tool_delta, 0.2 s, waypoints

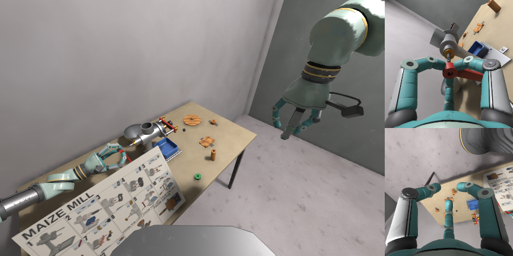R 271 269 311, 0 100 0, -100 0 8, 38, tips 0 -27 146, 24 13 147, -24 14 146. L -316 497 435, 71 0 71, 61 51 -61, 21, tips 0 19 131, 14 -7 132, -18 -9 132. Base. Camera 1467, 0 65 76, 100 0 0

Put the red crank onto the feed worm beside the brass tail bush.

R500499500500500500499t500500500i500500500m500500500 L500500507500500499485t499487491i490501495m520511483 B500500500
